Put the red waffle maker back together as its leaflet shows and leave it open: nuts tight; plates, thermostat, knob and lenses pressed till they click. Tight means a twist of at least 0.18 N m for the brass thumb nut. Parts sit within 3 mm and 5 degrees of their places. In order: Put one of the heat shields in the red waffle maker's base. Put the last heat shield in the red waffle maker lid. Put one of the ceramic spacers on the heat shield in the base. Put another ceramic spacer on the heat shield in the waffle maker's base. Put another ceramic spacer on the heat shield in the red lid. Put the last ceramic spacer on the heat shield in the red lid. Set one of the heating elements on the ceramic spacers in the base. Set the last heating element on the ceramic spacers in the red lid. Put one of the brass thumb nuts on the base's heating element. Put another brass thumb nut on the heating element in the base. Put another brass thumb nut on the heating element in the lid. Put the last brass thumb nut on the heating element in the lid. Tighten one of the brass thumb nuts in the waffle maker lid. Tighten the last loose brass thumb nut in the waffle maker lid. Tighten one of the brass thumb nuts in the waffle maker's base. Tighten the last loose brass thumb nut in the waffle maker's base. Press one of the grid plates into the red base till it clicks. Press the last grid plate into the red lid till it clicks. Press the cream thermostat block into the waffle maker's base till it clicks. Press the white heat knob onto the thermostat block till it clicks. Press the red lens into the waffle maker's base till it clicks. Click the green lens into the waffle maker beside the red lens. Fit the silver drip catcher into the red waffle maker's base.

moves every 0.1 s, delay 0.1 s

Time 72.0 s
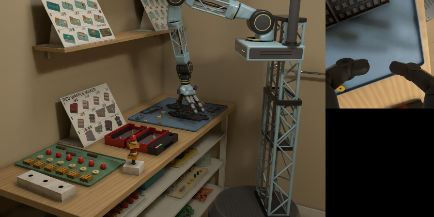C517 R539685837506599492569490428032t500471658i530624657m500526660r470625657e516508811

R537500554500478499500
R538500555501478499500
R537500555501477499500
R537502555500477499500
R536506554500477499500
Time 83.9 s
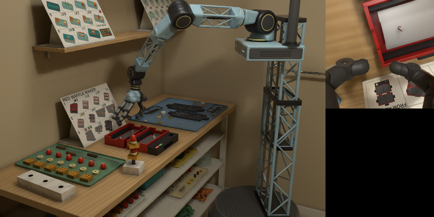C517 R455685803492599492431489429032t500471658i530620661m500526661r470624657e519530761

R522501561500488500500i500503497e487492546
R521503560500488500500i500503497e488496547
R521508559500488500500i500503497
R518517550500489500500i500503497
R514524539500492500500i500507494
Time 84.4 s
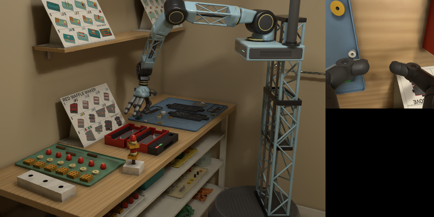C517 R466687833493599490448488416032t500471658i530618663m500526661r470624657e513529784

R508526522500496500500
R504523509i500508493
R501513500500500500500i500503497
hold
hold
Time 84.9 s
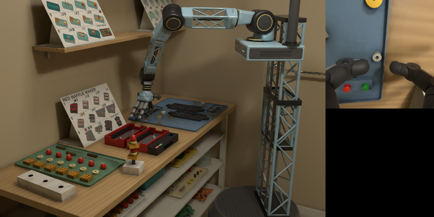C517 R469698841494599489453488413032t500471658i530625657m500526661r470624657e511537790

hold
R500500500500513500500
R500500500500526500500
R500500500500534500500
R500500499500537500500
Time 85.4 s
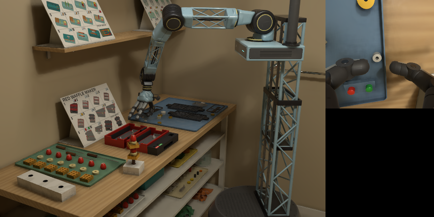C517 R469698841492599491434488426032t500471658i530625657m500526661r470624657e512537789

R500501499500538500500
R501501500501538500500
R501500500501538500500
R500500499500538500500
R500500500500538500500
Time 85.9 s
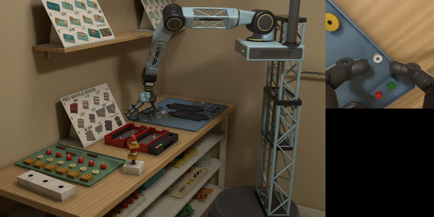C517 R469698841488599498402488485032t500471658i530625657m500526661r470624657e512537783

R500501500500537500500
R500500499501536500500
R500500499501535500500
R500501499501534500500
R500501500500533500500
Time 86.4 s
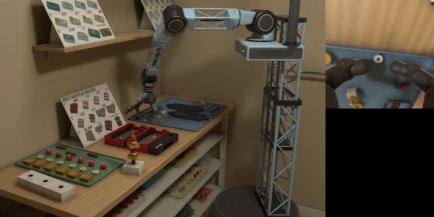C517 R469698841490599506413488548032t500471658i530625657m500526661r470624657e514539776

R500501500500533500500e505519475
R499500499500533501500e507521473
R499500499501525500500e507520476
R499499500501513500500
hold
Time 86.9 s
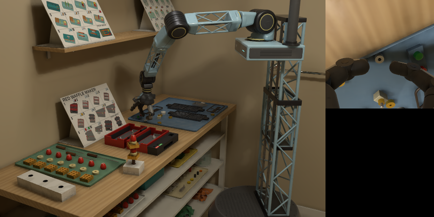C517 R469698841494599510448488585032t500471658i530625657m500526661r470624657e516547766

hold
hold
Rt500501499m500499499
Rt500505499m500495499
Rm500495500
Rm500495500
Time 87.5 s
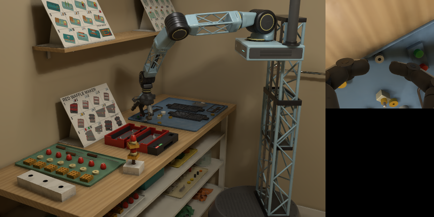C517 R469698841494599511449488585028t500473658i530625657m500524660r470624657e516547766

Rt500503500m500495500
Rt500503500m500495500
Rt500503500m500495500
Rt500504500m500495500
Rt500504500m500495500
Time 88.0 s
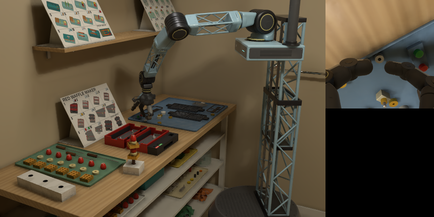C517 R469698841494599511449488585016t500477658i530625657m500516660r470624657e516547766

Rt500504500m500495500
Rt500504500m500495500
Rt500505500m500495500
Rt500505500m500495500
Rt500505499
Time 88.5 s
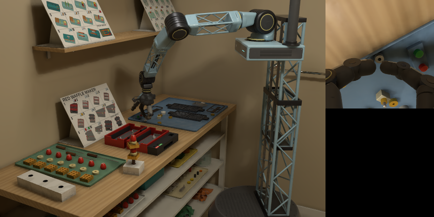C517 R469698841494599511449488585003t500483658i530625657m500509660r470624657e516547766

Rt500505499
Rt500505500
Rt500505500
Rt500501499i500499501m500497499r500499501
Rt500501498i500494505m500496498r500495505
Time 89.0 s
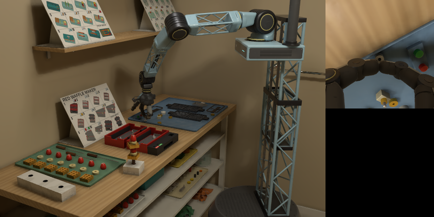C517 R469698841494599511449488585000t500488659i530625657m500508661r470624657e516547766

Rt500501498i500493506r500493506
Ri500492506r500493506
Ri500492506
Ri500493505r500496503
hold
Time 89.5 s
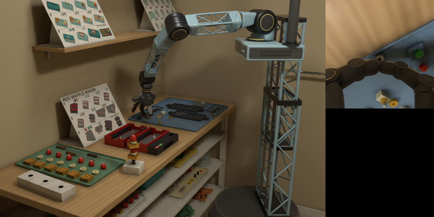C517 R469698841494599511449488585000t500487658i530614666m500507660r470616664e516547766

Ri500497502m500497498
Rr500498501
Rt500501499r500498501
Rt500499499i500501499m500501499r500500499
Rt500491501i500507495m500510500r500506495
Rt500485500i500512491m500518500r500511492
Rt500485501i500511492m500518500r500509494
Ri500507494m500512500r500506495
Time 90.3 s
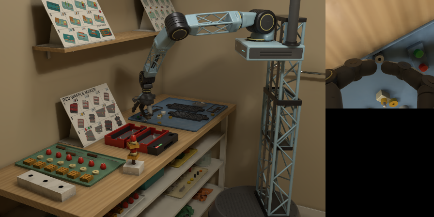C517 R469698841494599511449488585018t500478658i530620661m500519660r470621660e516547766

Rt500495500m500505500
Rt500499499
Ri500505496
Ri500505496
hold
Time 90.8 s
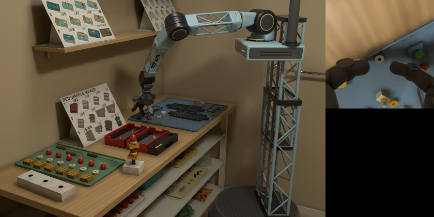C517 R469698841494599511449488585032t500471657i530621660m500527660r470624657e516547766

hold
R500499500
R500494500
R500487500e503494491
R500483500e504500483
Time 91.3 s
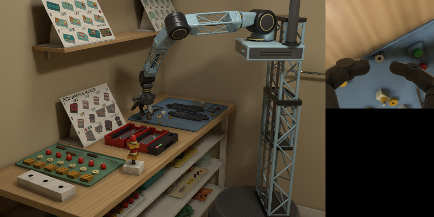C517 R469696841494599511449488585032t500471658i530625657m500527660r470625657e517546764

R500484499e507507480
R500489500e506508484
Re503502493
R500500501
hold
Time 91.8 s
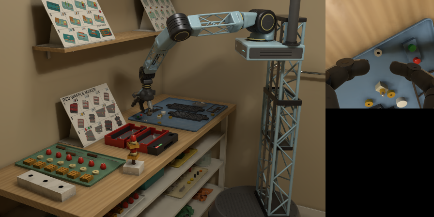C517 R469691841494599511449488585032t500471658i530625657m500527660r470625657e519547759

hold
hold
R500498500500493500500e496486510
R500498500500485500500
R500498501500477500500
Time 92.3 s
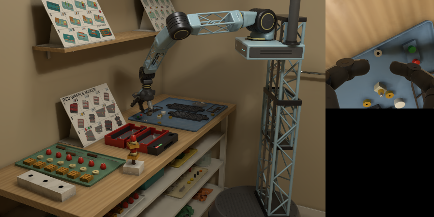C517 R469691841493599510441488580032t500471658i530625657m500527660r470625657e518544762

R501500500500470500500
R500500500500467500500e498498505
R501500501499466500500
R501500501499464500500
R500498501500463500500
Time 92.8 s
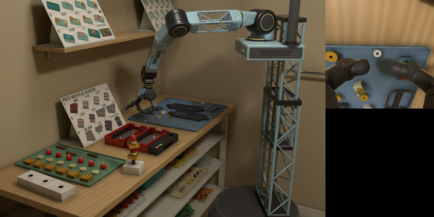C517 R469691841489599504407488534032t500471658i530625657m500527660r470625657e516542765

R500500501500462500500
R500500501500461500500
R500500502500460500500
R500500501499460500500
R500500501499460500500
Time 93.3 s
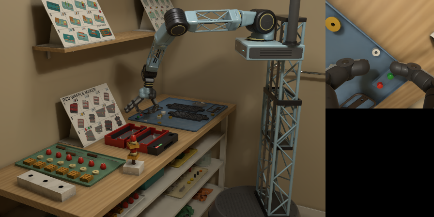C517 R469691841488599496407488466032t500471658i530625657m500527660r470625657e515542770

R500500501500460500500e502521494
R500500501500460500500
R500501499500460499500
R498498501500460500500
R501501502500460500500e500508503
